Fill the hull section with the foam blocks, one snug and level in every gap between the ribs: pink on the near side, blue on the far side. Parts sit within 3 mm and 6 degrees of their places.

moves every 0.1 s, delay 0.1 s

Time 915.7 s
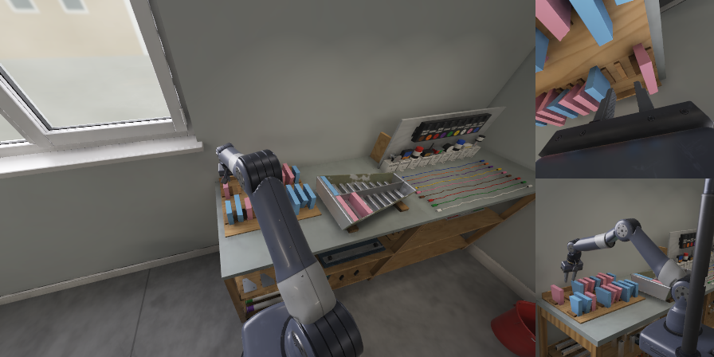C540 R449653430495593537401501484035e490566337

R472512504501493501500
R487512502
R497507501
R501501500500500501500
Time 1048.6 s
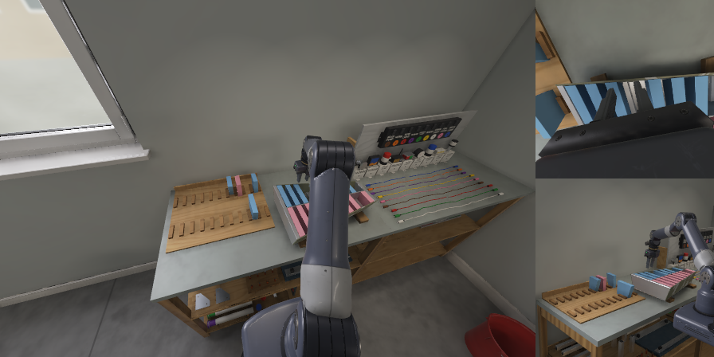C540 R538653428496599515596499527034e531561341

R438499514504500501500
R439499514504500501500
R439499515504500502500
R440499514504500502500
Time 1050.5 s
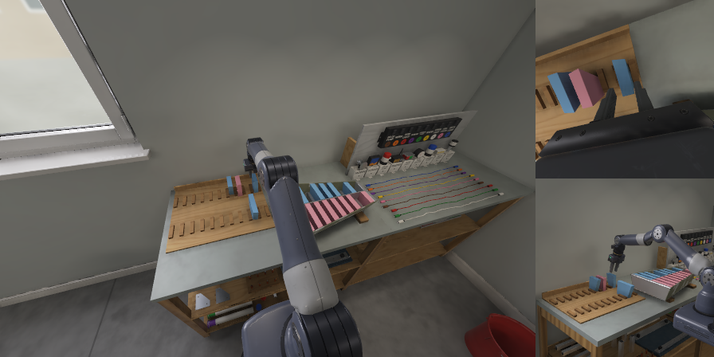C540 R478659443493596526597500526034e503578350

hold
hold
R500506499
R500513499500500500497
R501516499
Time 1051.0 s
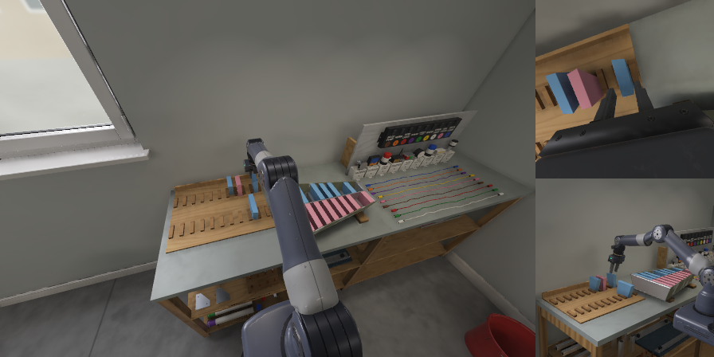C540 R478661443493596526597500526033e503578350

R501513499501500500497
R501507499
R500501499500500500497
hold
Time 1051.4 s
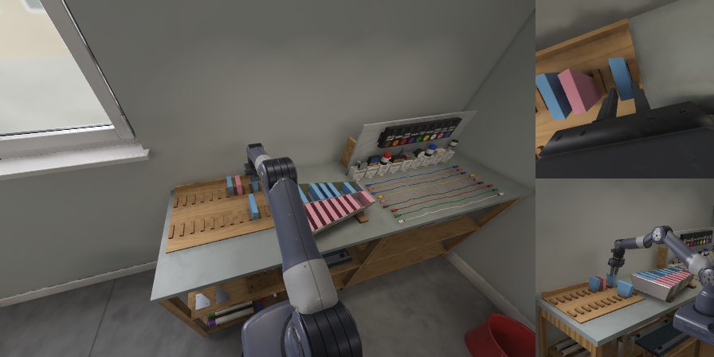C540 R478666443494596526597499526025e502580351

R501499499500500500497
R501499499
R501498499500500500497
R500491499
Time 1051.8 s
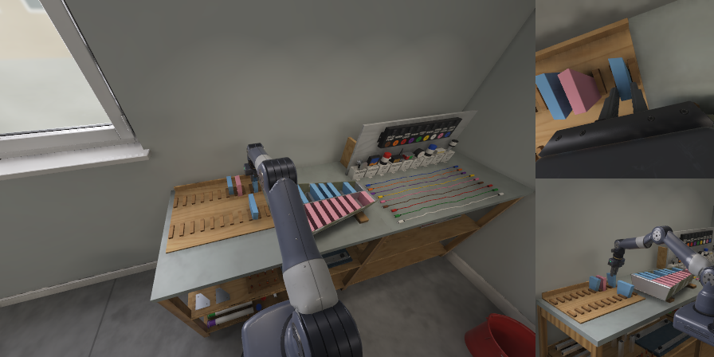C540 R478666443494596526597499526022e502580351

R500480499500500500497
R501465499
R502454499500500500497
R505444498
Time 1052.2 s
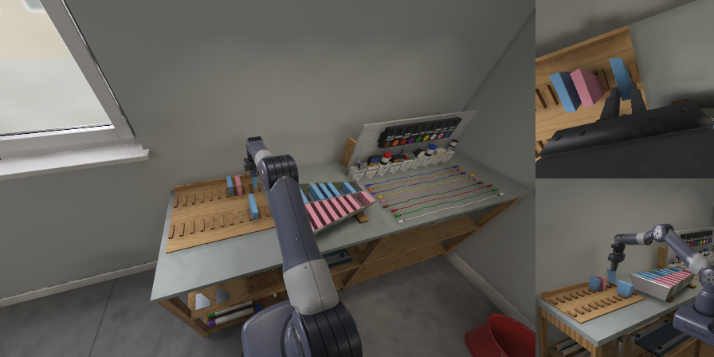C540 R478655443494596526597499526020e503577349

R511442497
R529454495500500500497
R547470492
R558486490
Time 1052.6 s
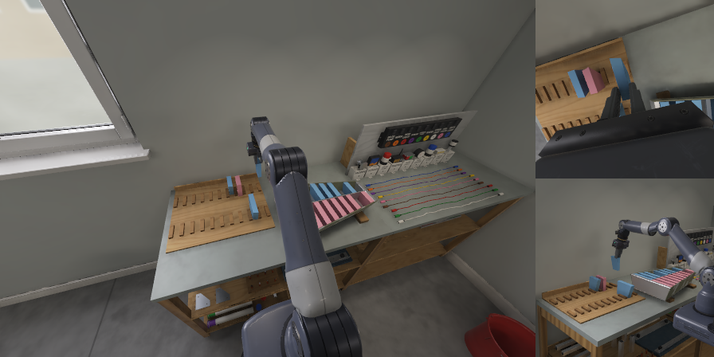C540 R487633442494596526597499526018e507568345

R562495490
R564499490
R564500490
R563500490500500500500
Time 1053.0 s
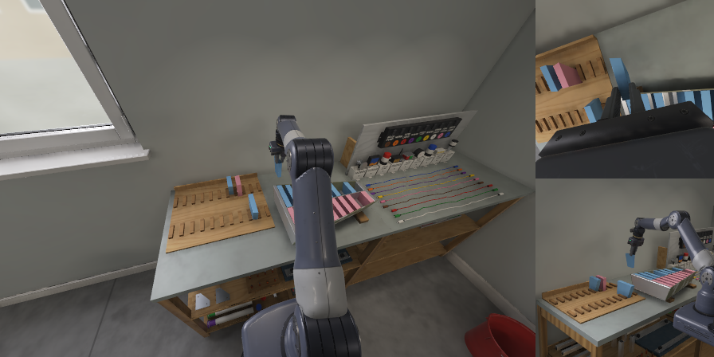C540 R514631438494596526597499526018e519558340

R564499490
R562499490
R563499489
R562499489
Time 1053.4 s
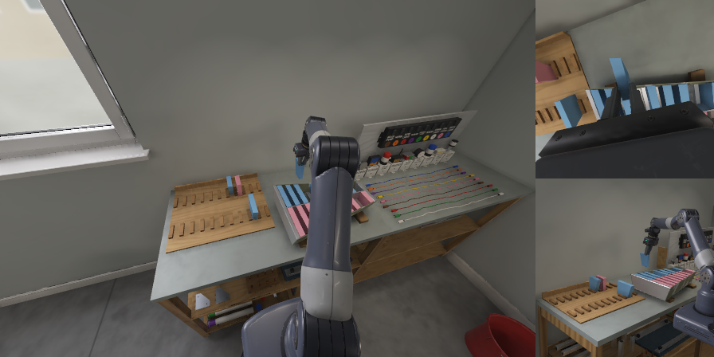C540 R541631434493596526597500526018e532555336

R563499489
R562500490
R563499490
R562499490500500500500
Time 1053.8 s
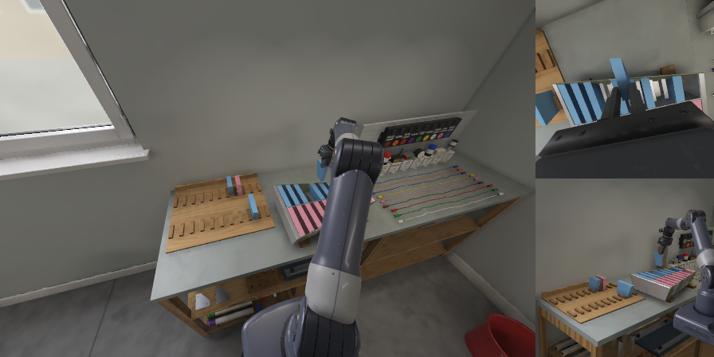C540 R569631429493596526597500526018e544557335

R563499490
R563499490
R560500490
R554503490
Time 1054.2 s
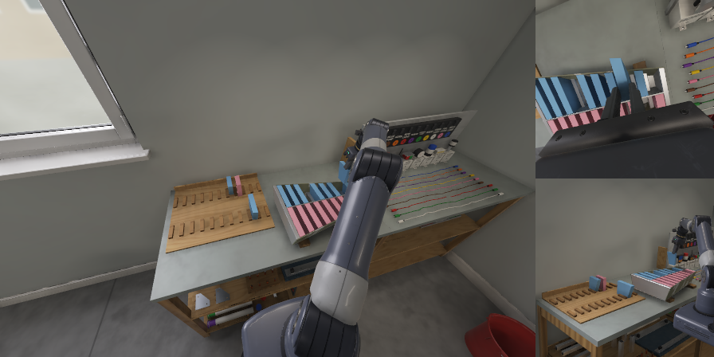C540 R596631425493596526596500526018e558564336

R545507492
R530510495
R515511497
R504506499
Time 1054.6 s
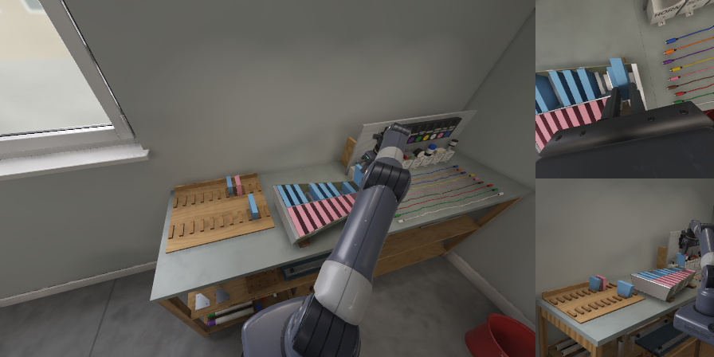C540 R613635422493596525597500526018e569575337

R500502499
hold
hold
hold
hold
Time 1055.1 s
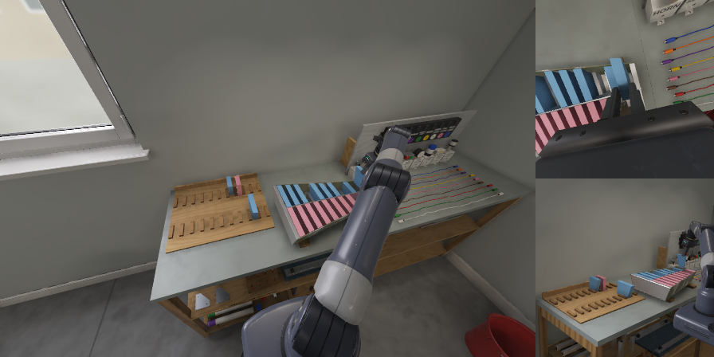C540 R614636422493596526597500526018e569576337

R499498499
R498498499
R498499499
hold
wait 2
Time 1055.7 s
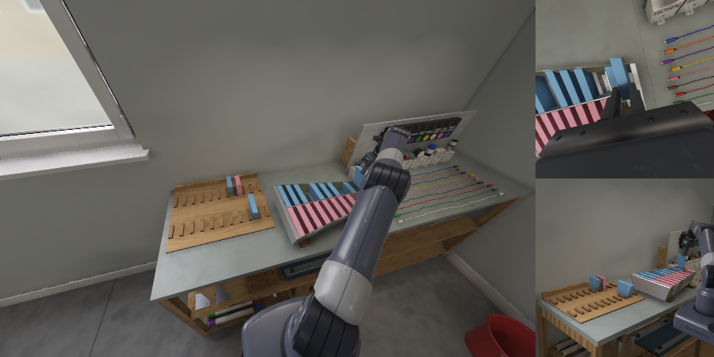C540 R614636422493596526597500526018e569576337

R500506499
R500514498
R501522498
R502527498501500500500
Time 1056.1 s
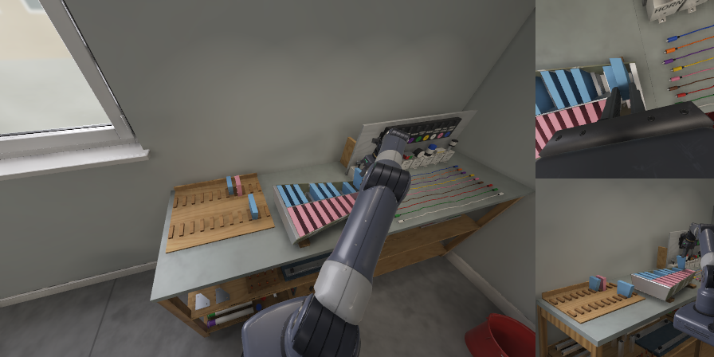C540 R614641422493596526597500526018e569576337

R502531497
R501530496
R500527496
R500521497
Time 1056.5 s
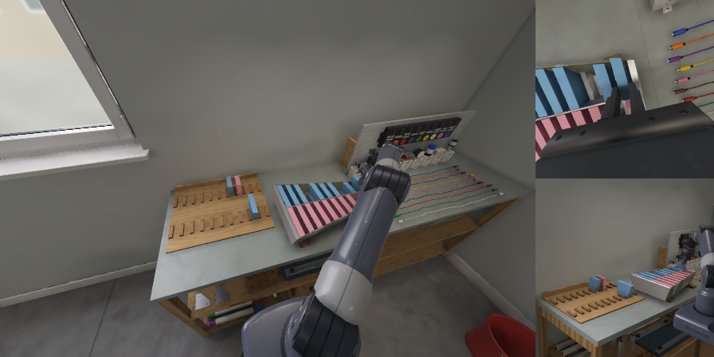C540 R615654421493596526597500526018e571578338

R500514498
R500507498500500500513
R500502498
hold
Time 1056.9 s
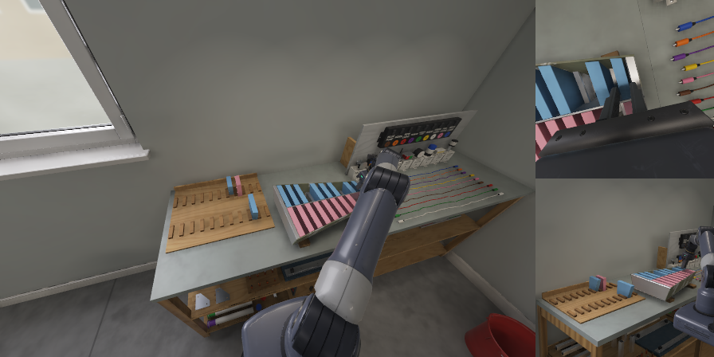C540 R615660420493596526597500526026e571580338

hold
hold
hold
R499490499
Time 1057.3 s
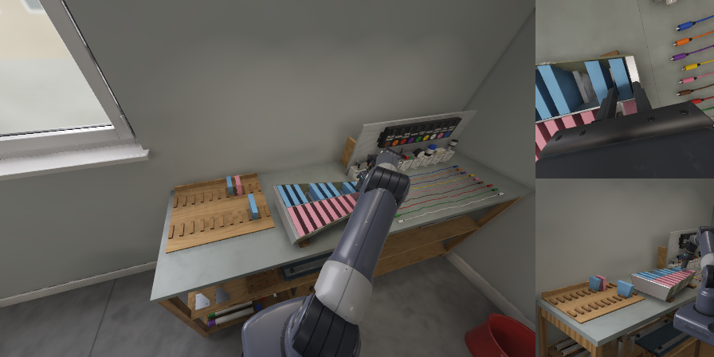C540 R615660420493596526597500526031e571580338

R496482499500499499504
R481482500499495499500
R464487501498489499500
R448492501496479498500
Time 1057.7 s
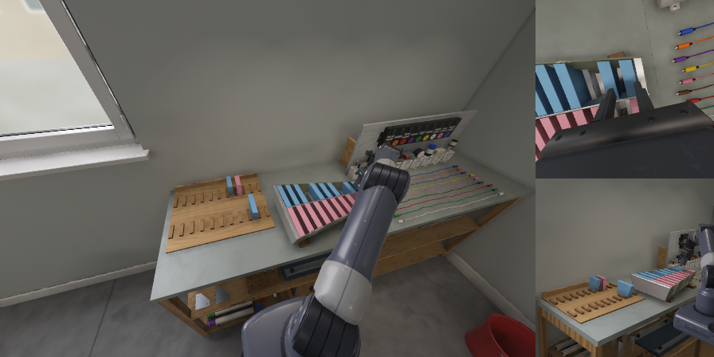C540 R609654420492597525595499532035e569576338

R440497501494471497500
R436499501494466496500
R438500501494465496500
R437499500495464495500
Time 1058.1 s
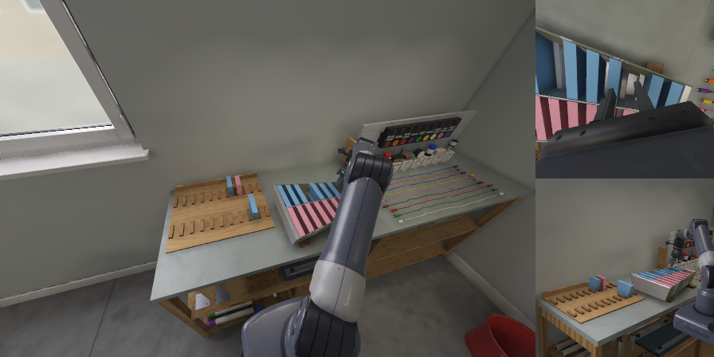C540 R587653421489598514577499564035e558570340

R437500501496464494500
R438499501497464493500
R440499502497464493500
R439499503498464492500
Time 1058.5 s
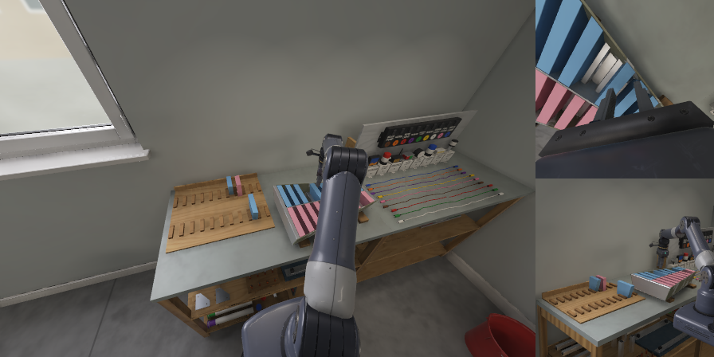C540 R557653423495600502525500597035e543566343

R440500503500465492500
R440499503501465493500
R439499504502464493500
R441499505503465493500
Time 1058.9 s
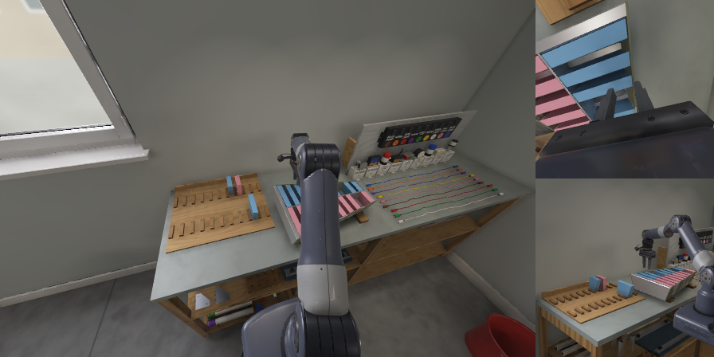C540 R530653425507600502471501596035e527564344

R440499505504465494500
R439499505505464495500
R438499506506464495500
R438499506506464496500
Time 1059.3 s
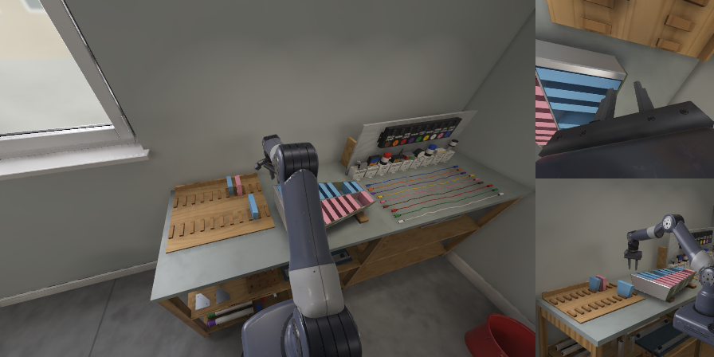C540 R503653428512598513425500566035e512563343

R437499506507464497500
R437499506508464498500
R436499506508464499500
R436499506507466500500
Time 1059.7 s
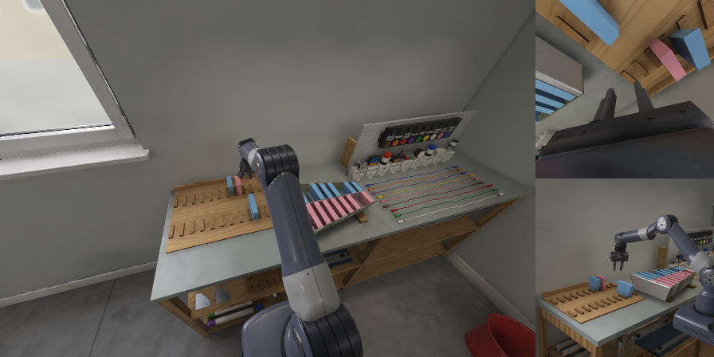C540 R475653431506596529402501517035e500564340

R437500505507469500500
R446504504505478501500
R456509503503486501500
R472512502501493501500
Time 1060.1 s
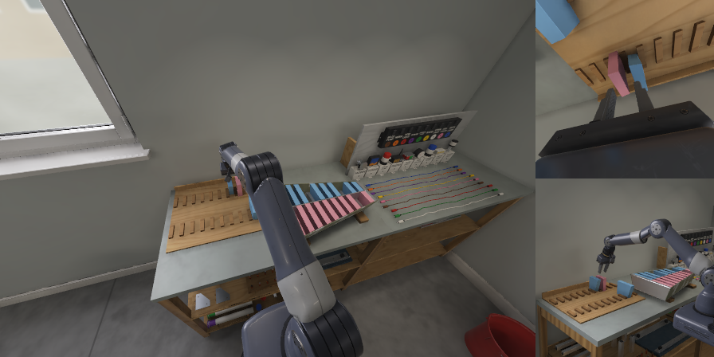C540 R452654433494593536402501480035e490569340

R487512500
R497507499
hold
hold
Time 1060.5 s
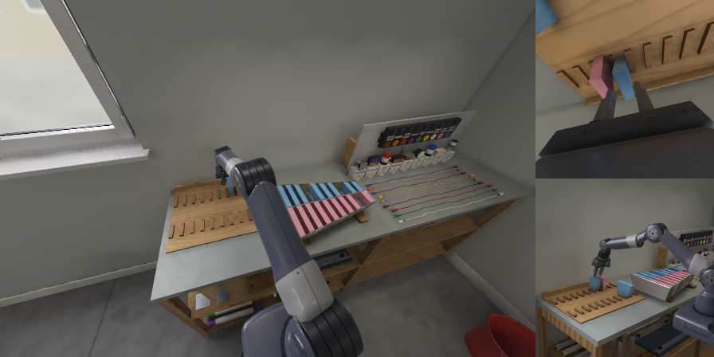C540 R444659434491593536404501474035e486575342

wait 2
R502499500
R503499500
hold
R502499499
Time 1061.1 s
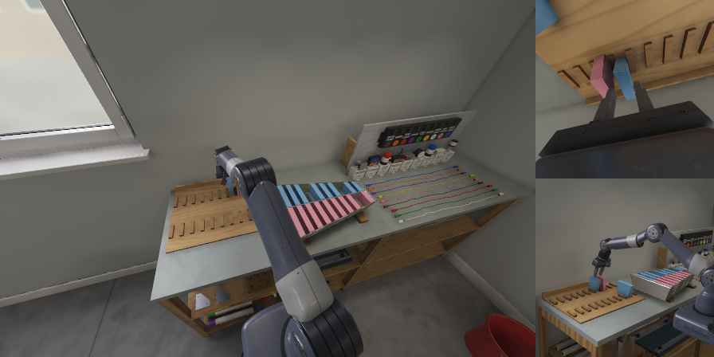C540 R444659434491593536403501474035e487575342

hold
hold
R501504500
R501510500501500500497
R500515500
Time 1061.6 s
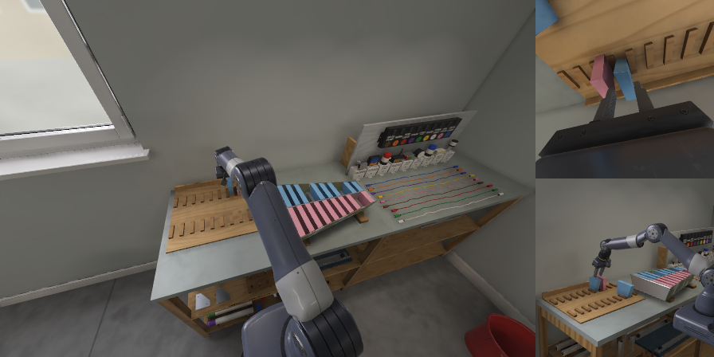C540 R444660434491593536403501474035e487575342

R500517499
R501515499500500500497
R501511500
R501505500500500501497
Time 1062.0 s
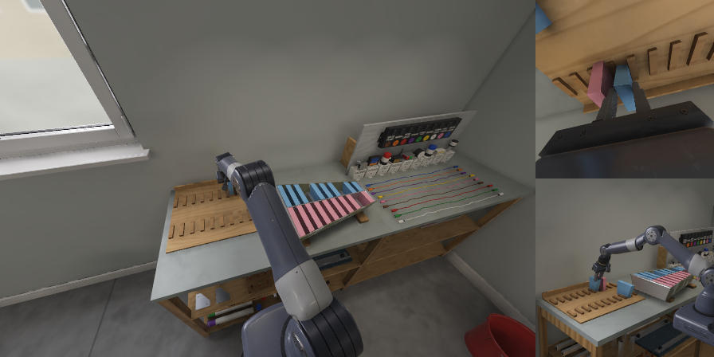C540 R444667434491593537404501474029e486578343

hold
R501499499500500500497
hold
R501499499500500500497
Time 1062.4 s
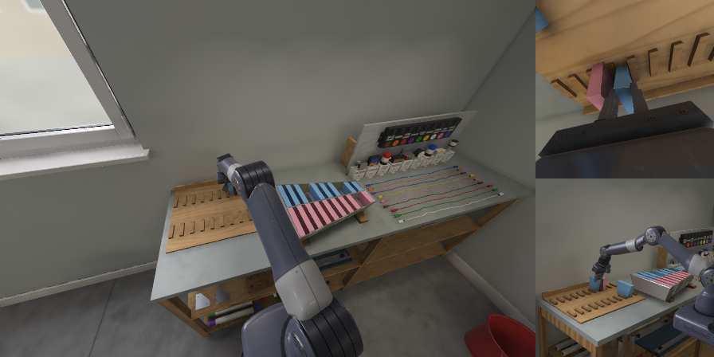C540 R444668434491593537404501474024e486579344

hold
R501497499500500500497
R501494499
R501487499500500500497
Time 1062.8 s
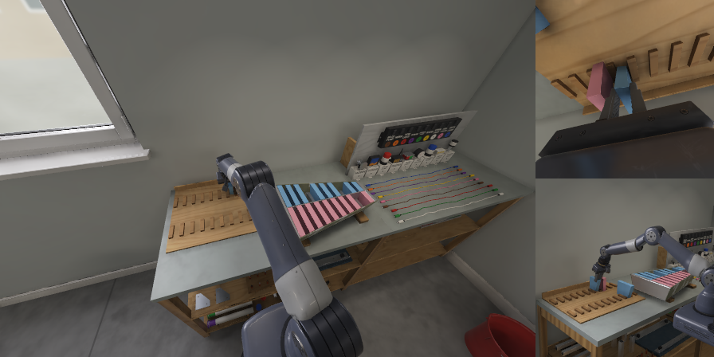C540 R444668434491593536404501474021e486579344

R501479499
R501464500
R502451499500500500497
R507443498500501500500
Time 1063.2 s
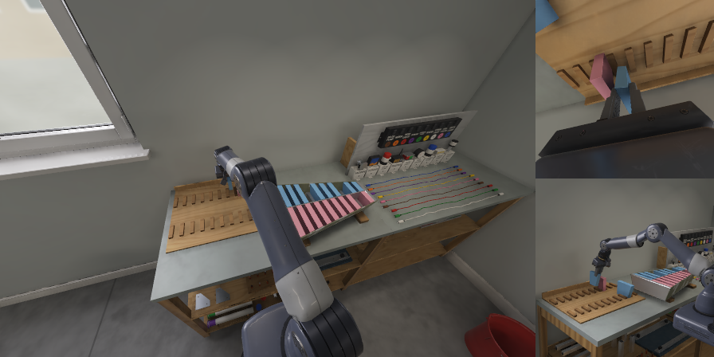C540 R444656434491593537403501474019e487575342

R514441497500504500500
R530456495500518500500
R544475494500534500500
R549489493500543500500
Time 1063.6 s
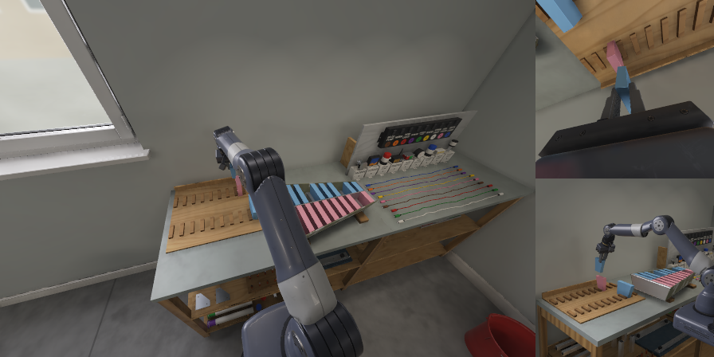C540 R453635433498593538400501493018e491564337

R550496493500547500500
R549500492500548500500
R548500491500548500500
R548500490500548500500
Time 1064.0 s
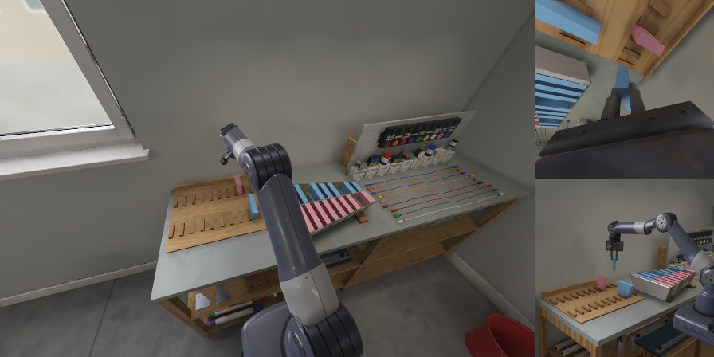C540 R472633430519593532414500551018e495561335

R547500489500548500500
R546500489500547500500
R545500489500547500500
R544500489499547500500
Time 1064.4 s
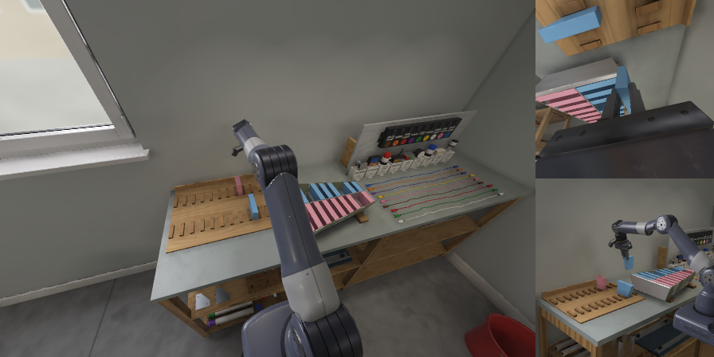C540 R492634426536593512469500595018e499564340

R542500489499546500500
R543499489500547499500
R541499489500547500500
R540499489500547500500
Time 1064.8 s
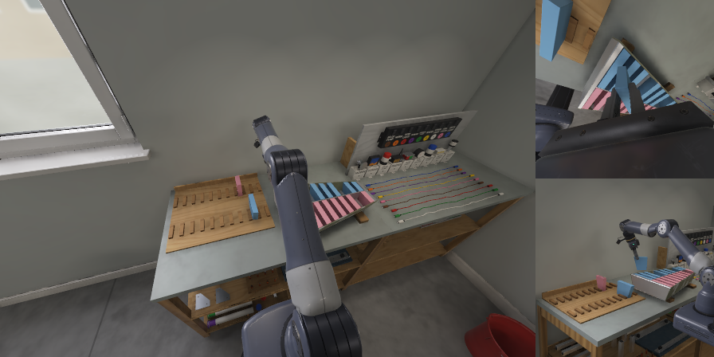C540 R513633421533593482547500588018e508571347

R540500490500545500500
R541500490500543500500
R539499491500536500500
R531499494500522500500
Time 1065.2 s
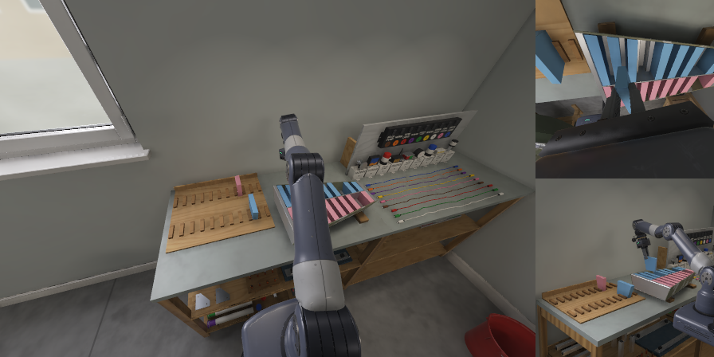C540 R528634417517593467589500546018e521576351

R521500496500509500500
R510500497
hold
hold
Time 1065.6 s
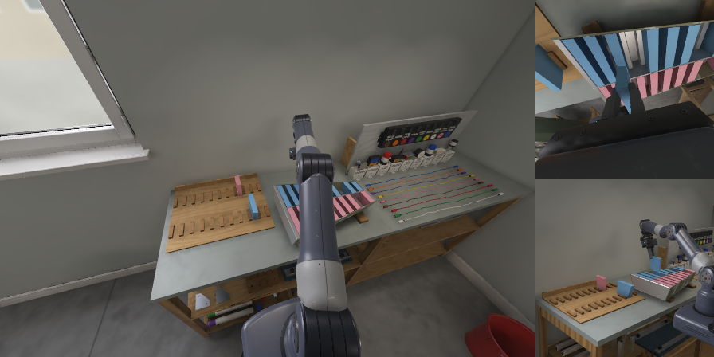C540 R538634415510593464596500527018e528576351

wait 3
R499499499
hold
R499499499
hold
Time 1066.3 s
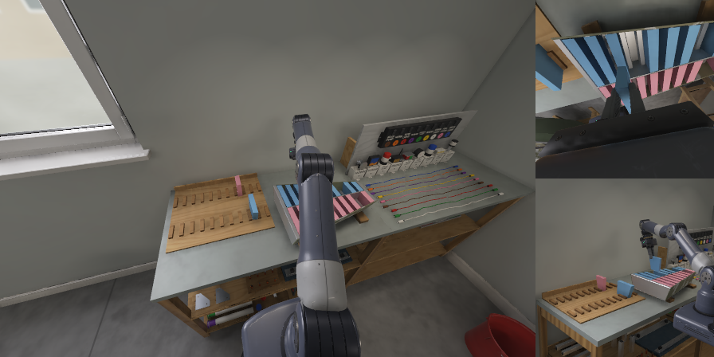C540 R538634415510593464596500527018e527576351

hold
hold
B500493500
B500480500
B499466499
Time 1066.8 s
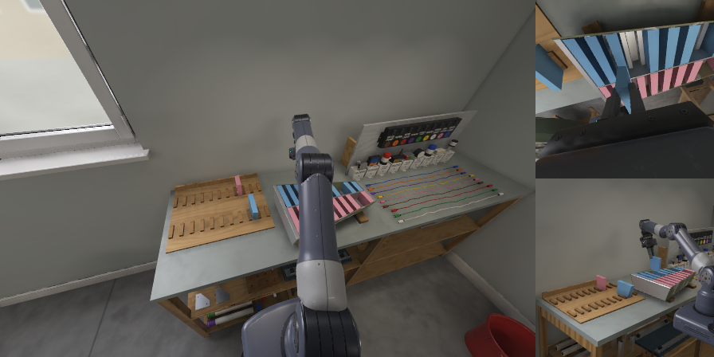C540 R538633415510593464596500527018e528576352

B499454499
B499447499
B500442499
B500441499
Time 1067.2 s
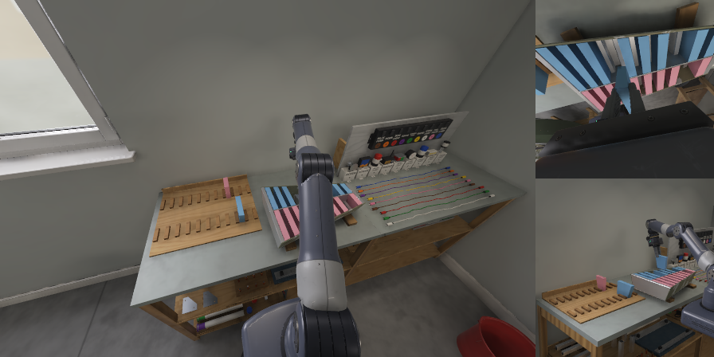C540 R538634415510593464596500527018e531576352

B499443499
B499447499
R501499498500501500500 B499457499
B500469500
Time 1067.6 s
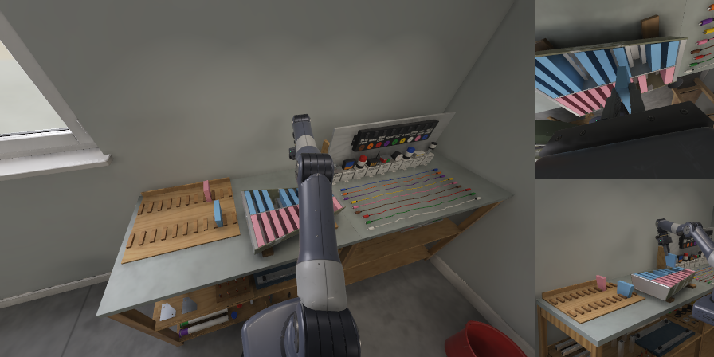C540 R537634415510593464596500527018e527576351

B500481500
R498499499
hold
hold
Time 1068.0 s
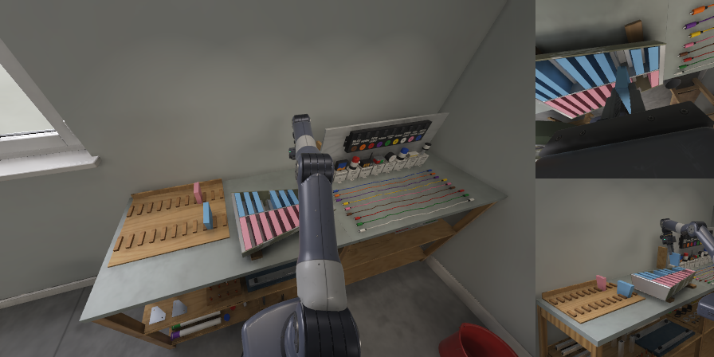C540 R537634415510593464596500526018e526576351

hold
hold
hold
hold
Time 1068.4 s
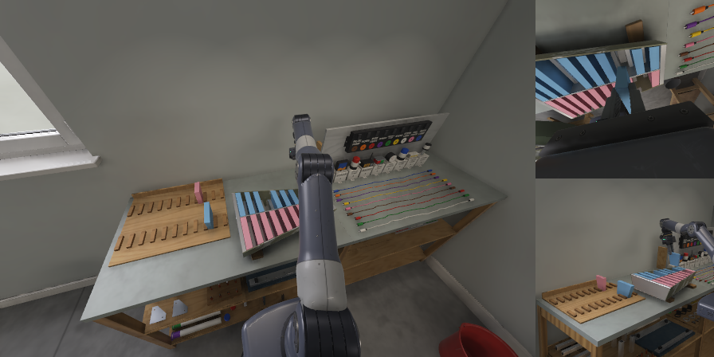C540 R537634415510593464596500526018e527576352

R500509499
R500519498
R500529498
R500535498
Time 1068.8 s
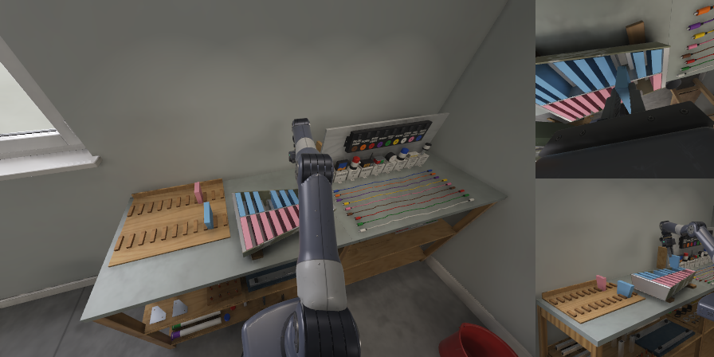C540 R537639415510593464596500526018e527577352

R500539498
R501537497
R501535496
R501530496
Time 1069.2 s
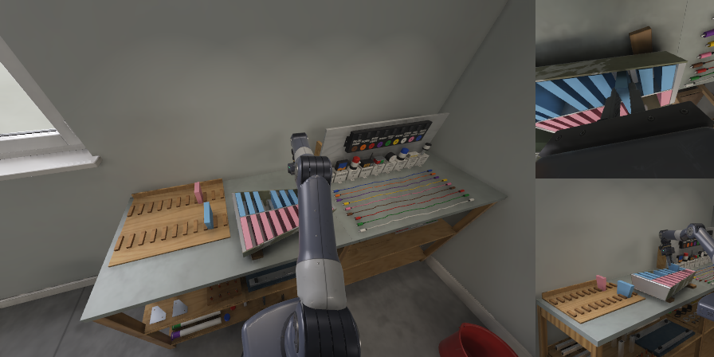C540 R538656414510593464596500526018e528579353

R501521497
R501512498500499500513
hold
R500500499
